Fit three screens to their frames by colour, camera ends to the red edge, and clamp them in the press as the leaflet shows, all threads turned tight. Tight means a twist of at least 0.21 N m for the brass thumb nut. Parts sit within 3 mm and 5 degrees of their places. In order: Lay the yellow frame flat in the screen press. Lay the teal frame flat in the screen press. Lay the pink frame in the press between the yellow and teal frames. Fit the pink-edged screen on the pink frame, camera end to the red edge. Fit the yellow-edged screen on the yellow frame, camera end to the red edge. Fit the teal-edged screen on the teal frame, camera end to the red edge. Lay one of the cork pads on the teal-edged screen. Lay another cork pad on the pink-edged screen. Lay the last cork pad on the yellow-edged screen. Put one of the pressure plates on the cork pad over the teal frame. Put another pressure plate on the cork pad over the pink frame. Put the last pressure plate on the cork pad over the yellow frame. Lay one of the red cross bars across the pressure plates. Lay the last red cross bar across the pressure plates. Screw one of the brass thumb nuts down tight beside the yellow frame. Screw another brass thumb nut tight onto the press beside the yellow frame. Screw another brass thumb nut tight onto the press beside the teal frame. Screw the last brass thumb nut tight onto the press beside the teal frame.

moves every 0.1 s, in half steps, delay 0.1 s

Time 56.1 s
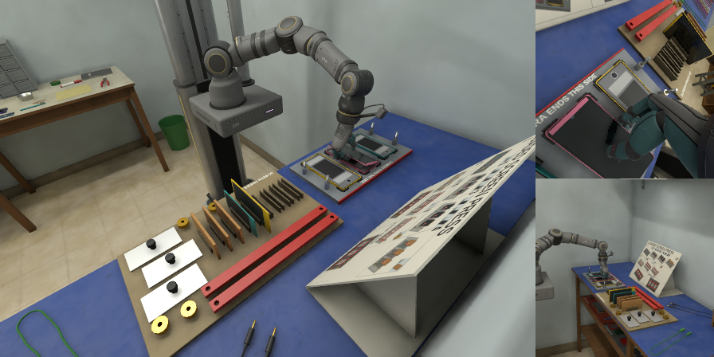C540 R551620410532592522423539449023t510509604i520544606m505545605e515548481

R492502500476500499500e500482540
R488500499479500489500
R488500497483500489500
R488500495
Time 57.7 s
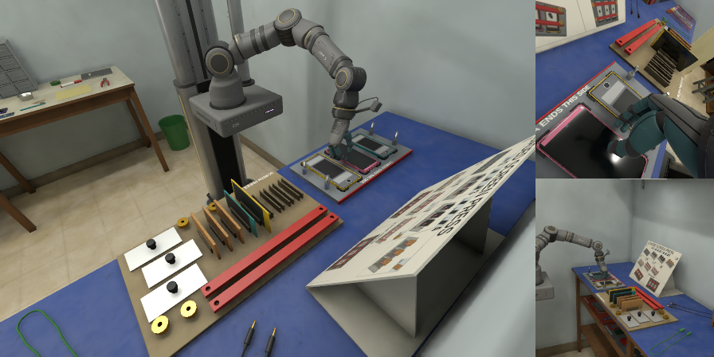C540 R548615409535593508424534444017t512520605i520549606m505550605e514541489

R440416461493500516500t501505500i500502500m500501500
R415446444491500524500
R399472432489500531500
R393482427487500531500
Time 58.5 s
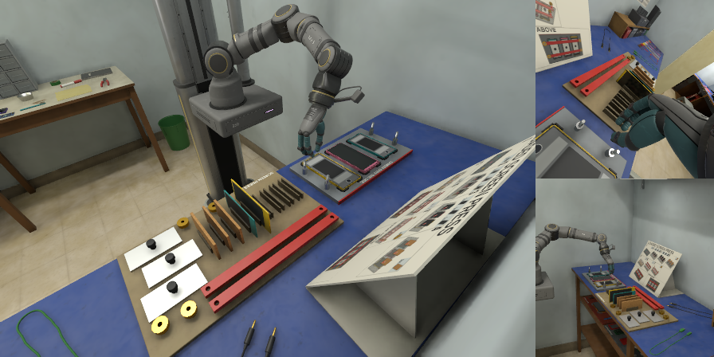C540 R517599388507600497419504441012t513527605i520552605m505551605e514542482

R393486429485500531500e496510460
R393488427485500531500e494510454
R393496427487500529500e492514450
R395508429489498525500e490516444
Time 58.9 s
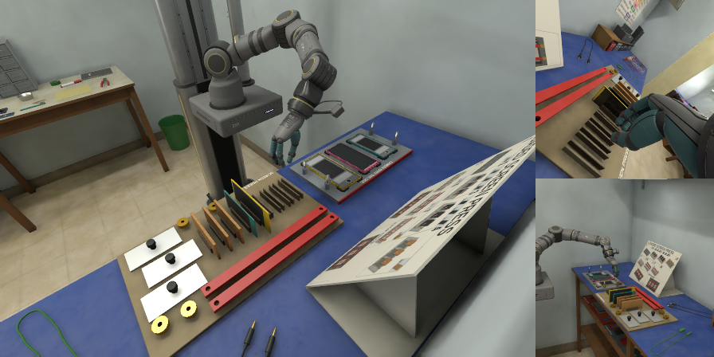C540 R498596375489599488421484441012t513527605i520552605m505551605e513544474

R409518436493498516500e486512447
R428524447e486512451
R450522462e488510462
R467518475e491506474
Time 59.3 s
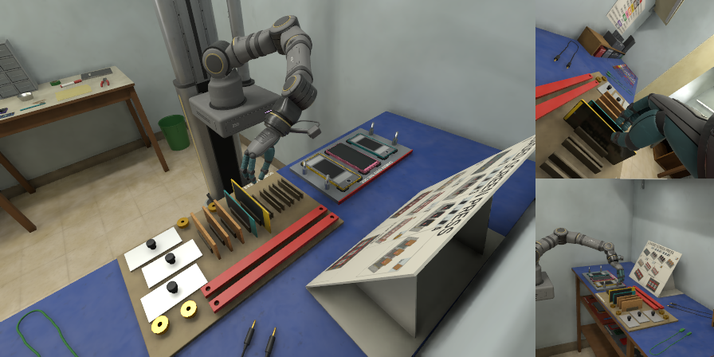C540 R482599365480597485423474441012t513527605i520552605m505551605e510546466

R481510487
R490506492
R496502496
hold
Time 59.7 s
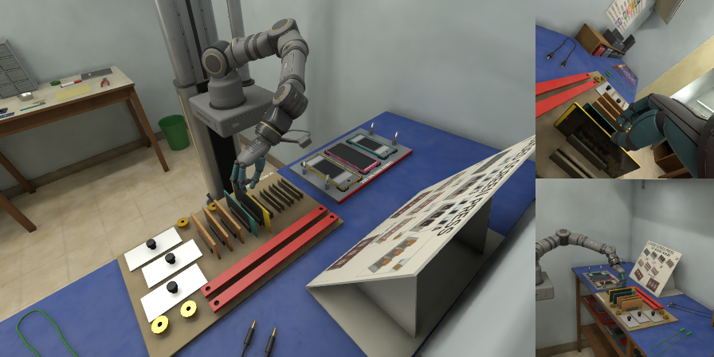C540 R479601362480597484423474441012t513527605i520552605m505551605e509546464

hold
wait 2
R498516500500502502500
R498532502
R498546502e502518494
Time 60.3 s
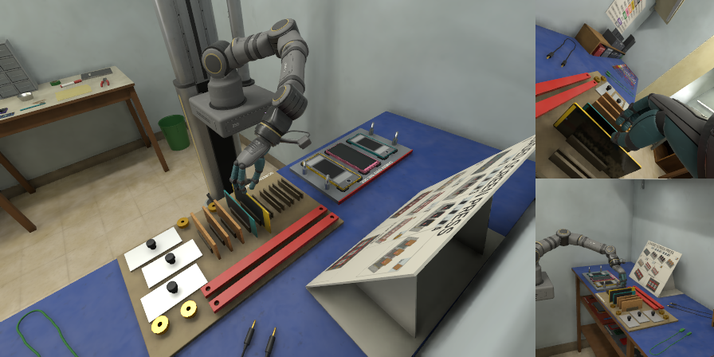C540 R479603362479596484423474442012t513527605i520552605m505551605e510548463

R498542500e498508492
R498528500
hold
hold
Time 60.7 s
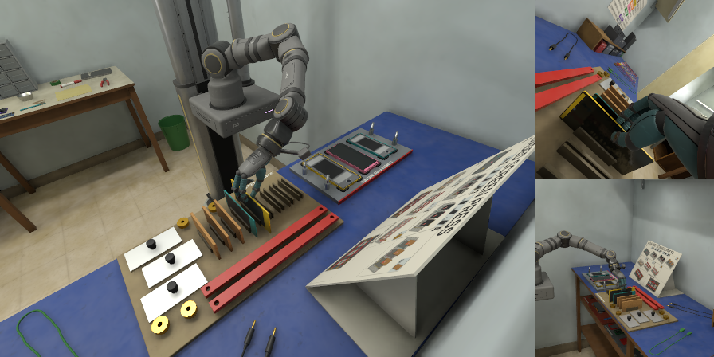C540 R479609362479596484423473442012t513527605i520552605m505551605e510549462

hold
hold
Rt499505500i500495500m500495500
hold
Rt500505500i500494500m500495500
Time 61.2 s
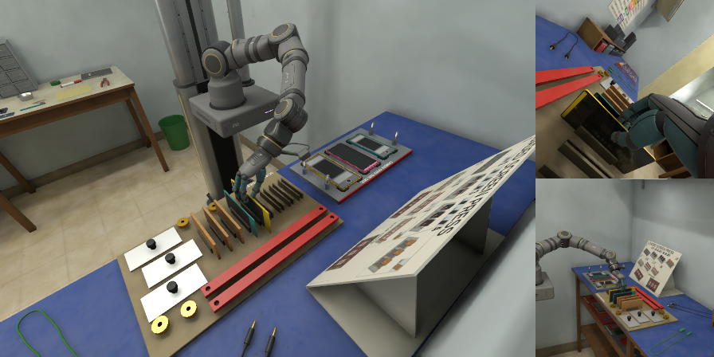C540 R479610362479596484423473442006t513530605i520549606m505548606e510549462

Rt500505500i500494500m500494500
Rt500505500i500494500m500495500
Rt500502499i500497499m500499499
Rt501506498i499497498m500498498
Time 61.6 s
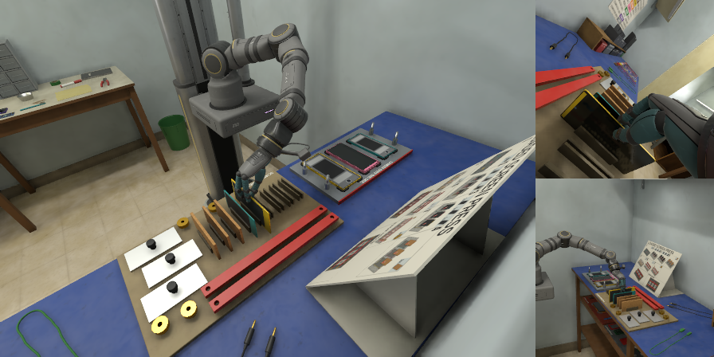C540 R479609362479596484423473442000t512532605i520544606m506544606e510549462

Rt501511495i499496497m499497497
Rt502515494m499495497
Ri499496498
Ri498494498m500494498
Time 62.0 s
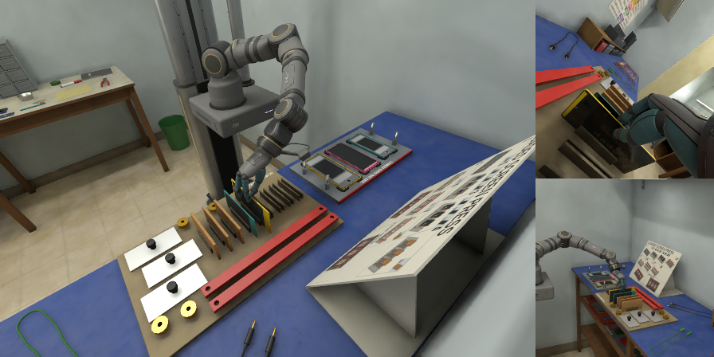C540 R479610362479596484423474442000t513534604i521544605m505545605e510549462

Rt501512496i498493498m500493497
hold
hold
hold
R500476498
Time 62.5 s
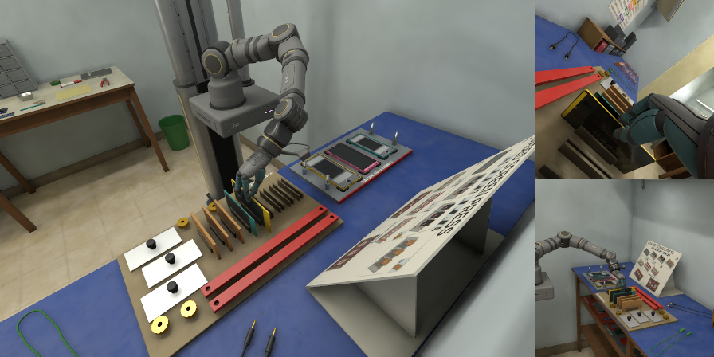C540 R479610362479596484423473442000t513533604i520544606m506544605e510549462

R500450498
R500424500
R500416502502500498500
R508420508508500492500
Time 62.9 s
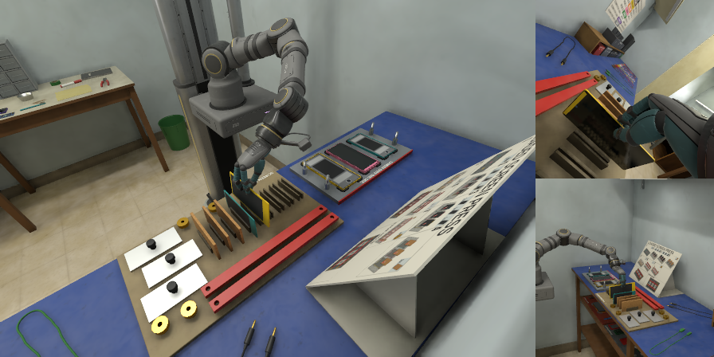C540 R479599362479597484423474442000t513533604i520544606m506544605e509544464

R521432513513500483500
R535458522519500473500
R545484528525500467500
R549502532528500463500
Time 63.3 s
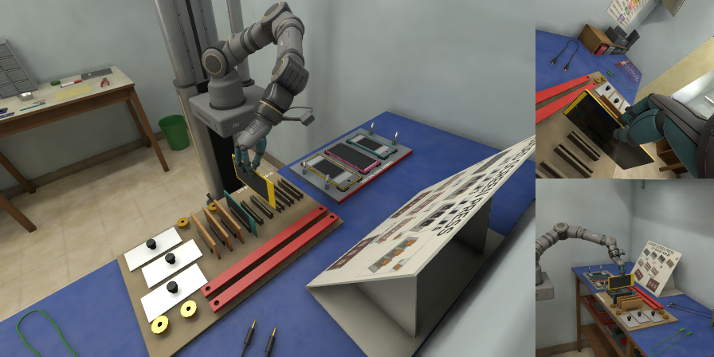C540 R485591366492600494420490440000t513533604i520543606m506544605e505534464

R549508532528500463500
R549508532528502463500
R549508532528502463500
R551508532528500463500
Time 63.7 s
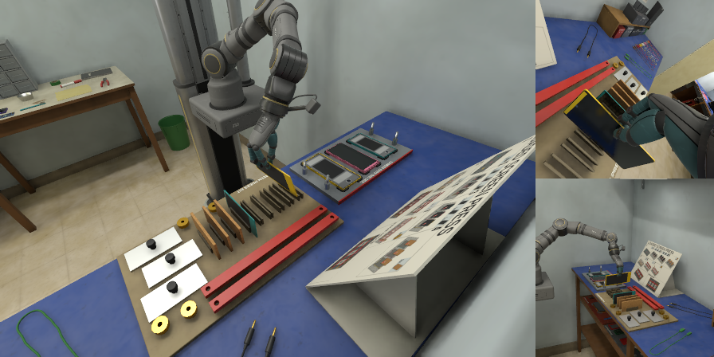C540 R494592372514598511421518442000t513533604i520543606m506544605e500528462

R551508532528500461500
R549510532528500461500e483492483
R549510532528502461500e493504484
R550510534528500463500e501512486
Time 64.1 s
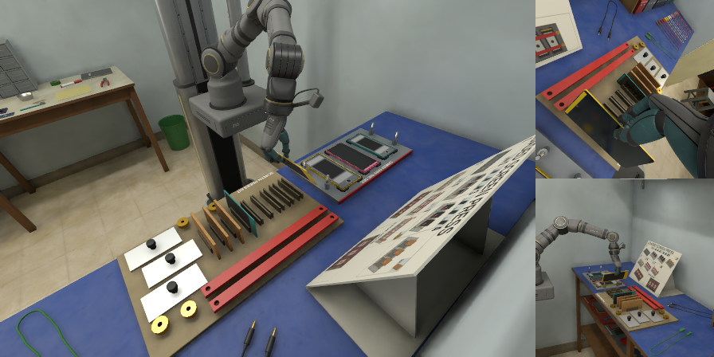C540 R504594379536589527428545447000t513533604i520543606m506544605e497526459

R550512534528500463500e505520484
R549512532528500463500e503520484
R549512532528500461500e501520482
R551512532528500461500e503522482
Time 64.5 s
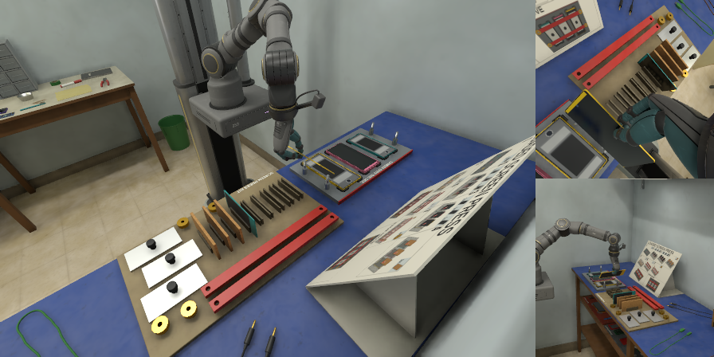C540 R514595385555573541441568457000t513533604i520543606m506544605e497530457

R552516534528500463500e507526484
R554532536526502465500e513532487
R558548539525502469500e520540493
R552562536517502479500
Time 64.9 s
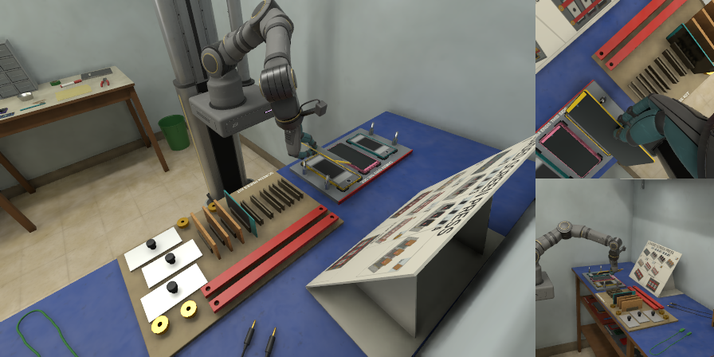C540 R524600392569553550457585469000t513533604i520543606m506544605e499535455

R541566528
R527554519502500496500t502513495
R517538511
R508522506
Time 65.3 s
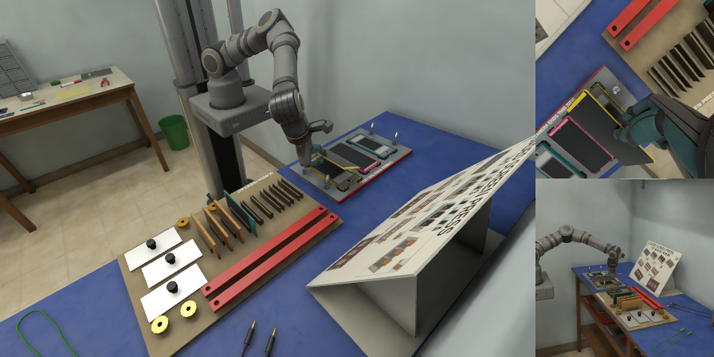C540 R530609396571547552462588473000t513533604i520543606m506544605e502540455

R504512502
R502506502
hold
hold
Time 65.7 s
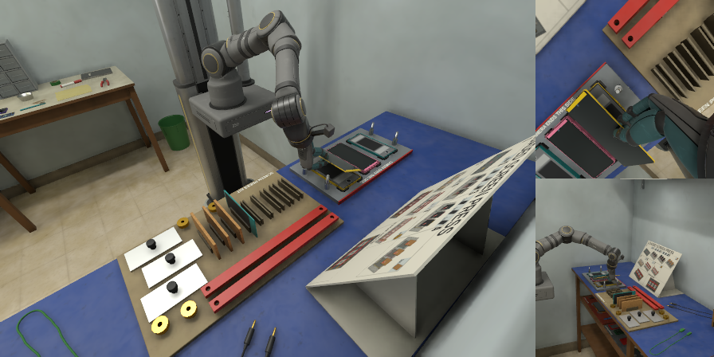C540 R531611396571547552462588473000t513533604i520543606m506544605e503540456

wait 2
R500510498500496502500
R500520498500494506500
R500528498
R500524498498496504500
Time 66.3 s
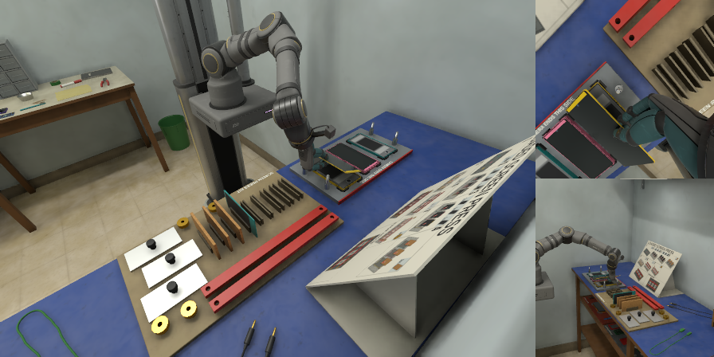C540 R531613396569549554460587472000t513533604i520543606m506544605e503542455

R500518498
R500512500
R500508500
hold
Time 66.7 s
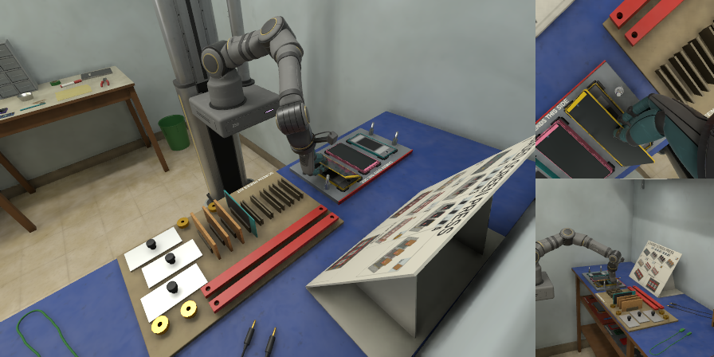C540 R531617396568550554460587471000t513533604i520543606m506544605e503544454

hold
hold
Rt500498499i500499500m500499500
Rt500494501i500499500m500499500
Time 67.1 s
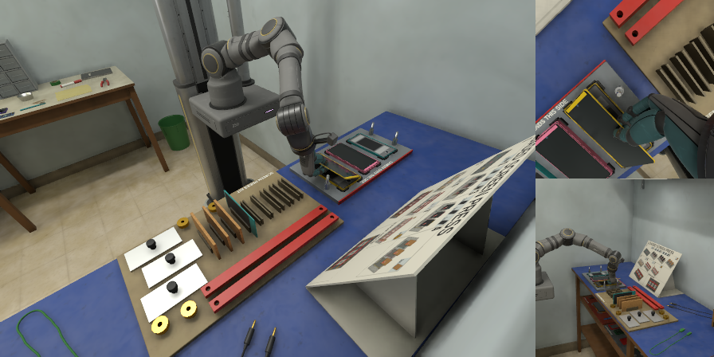C540 R531617396568550554460587471000t513533604i520544606m506544605e503544454

Rt500491501i500499500m500499500
Rt501489502
Rt500490501i500501500m500501500
Rt499492500
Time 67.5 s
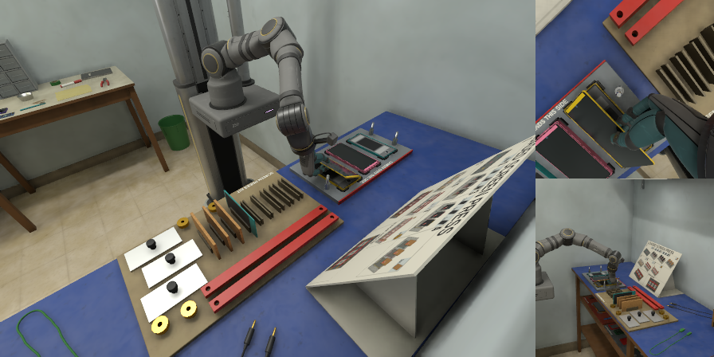C540 R531617396568550554460587470009t513522606i520543606m506543605e503544454

Rt498494500i500501500
Rt498494500
Rt498493500
Rt498494499m500499500
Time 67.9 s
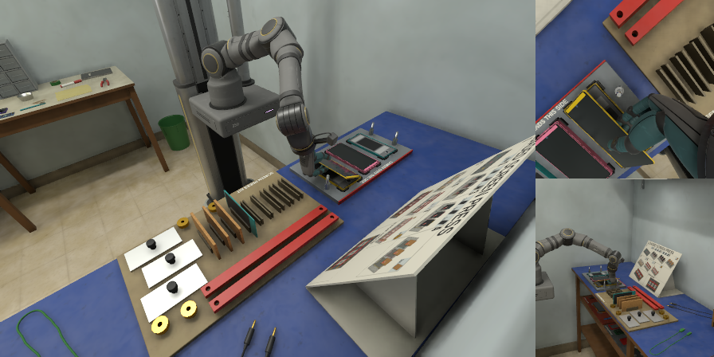C540 R531617396568550554460587470017t511514606i520544606m506544605e503544454

Rt499495499
Rt499496499
hold
R498498500500500502500
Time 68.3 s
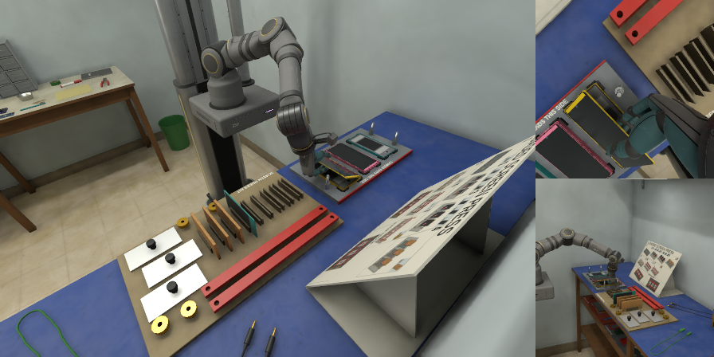C540 R531617396568550554460587470022t510509605i520544606m506544605e503544454

R498500500491500512500
R500500500481500525500
R500502500474500535500
R500502500472500537500
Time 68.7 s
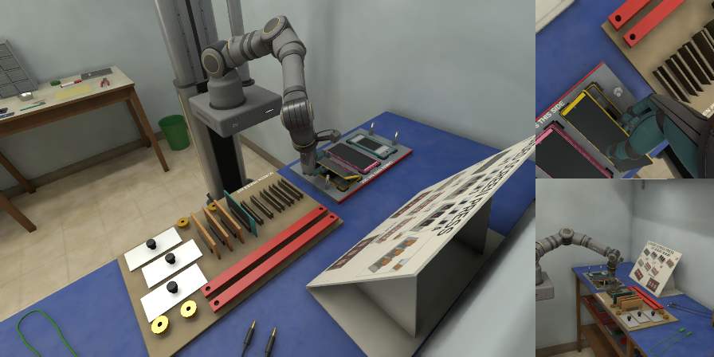C540 R531617396561562549450578463023t510508605i520544606m506544605e506544459

R500504500472500539500
R502504502472500537500
R502504502472500539500e524514547
R502504500472500537500e518508543
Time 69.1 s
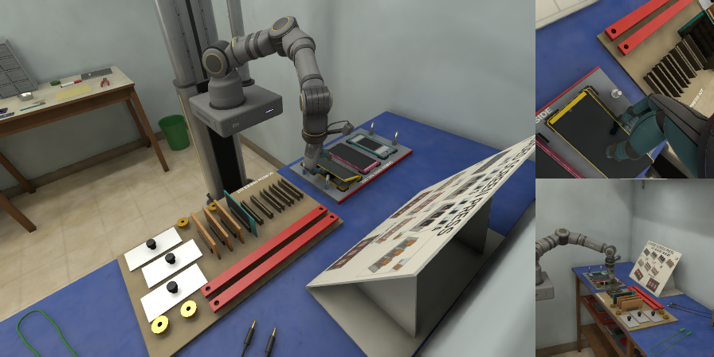C540 R531619396544582537434558452023t510508605i520544606m506543605e511546468

R500506500472500539500e516510535
R500506500472500535500e512504536
R496504500473500519500
R494500498476500501500e504480534
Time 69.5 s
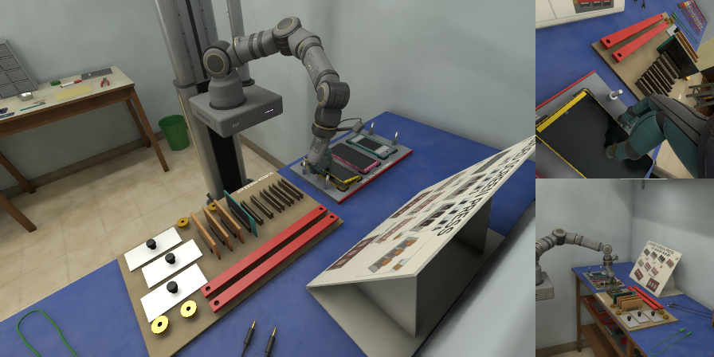C540 R530620395526594522425534444023t510508605i520544606m506543605e514547475

R490500496482500491500
R488500497486500491500
R490500494
R490500494
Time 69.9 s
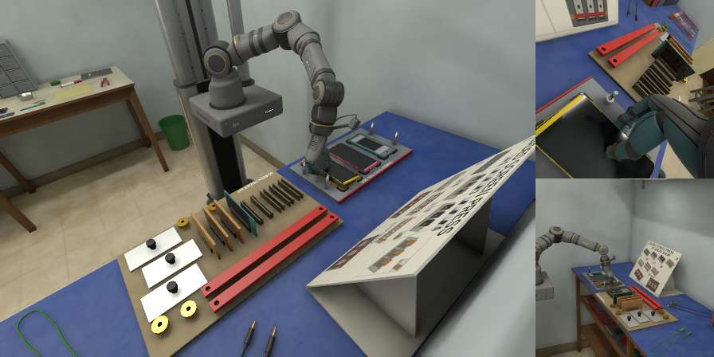C540 R529620395531594513426532441023t510508605i520544606m506543605e514544479

hold
hold
hold
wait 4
R496474496t503514499i500508499m500508500
